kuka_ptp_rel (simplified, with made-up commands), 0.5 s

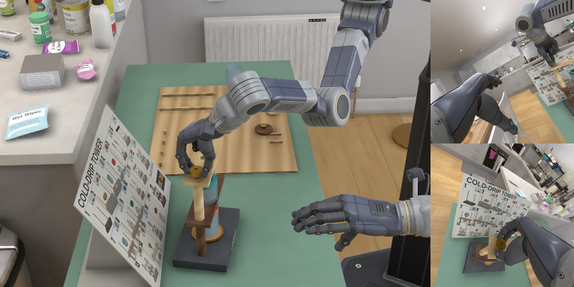R joints -1 71 18 46 -57 -102 67, 634 -379 275, 2 -2 -100, -3 -100 2, 22, tips 14 28 124, 24 65 125, 6 65 125, -10 43 56, -22 42 51. L joints 5 63 -36 39 106 -47 -67, 712 -66 289, 26 -68 -69, -43 56 -71, 96, tips 15 12 123, 21 -106 124, 4 -106 125, -13 -107 122, -28 -104 102. Torso joints 621. Base. Camera 1501 204 1013, -72 -44 -54, -51 86 -3

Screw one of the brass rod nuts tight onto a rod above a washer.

R: PTP_REL {A1 2.61, A2 9.76, A3 1.98, A4 -20.43, A5 -2.13, A6 -4.56, A7 22.29}
R: GRIP(7.2)
R: SET_thumb({thumb_x 1.4, thumb_y -0.3, thumb_z 0.2})
R: SET_index({index_x -0.5, index_y -0.9, index_z 0.2})
R: SET_middle({middle_x 0.1, middle_y -0.3, middle_z -1.0})
L: PTP_REL {A1 -0.02, A2 0.02, A3 0.04, A4 -0.10, A5 0.04, A6 -0.04, A7 -0.07}
